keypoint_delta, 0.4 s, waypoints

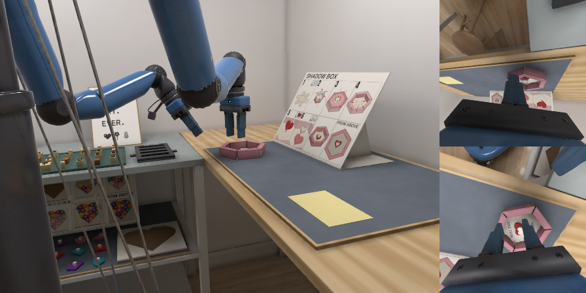R 44 214 1071, 0 100 0, -68 0 73, 40. L -82 203 1068, 57 82 -7, 13 0 99, 0. Base. Camera 307, -1 23 97, 100 4 0

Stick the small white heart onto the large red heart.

R478477456502500503501499503 L500500500500501501500501501 B500500500
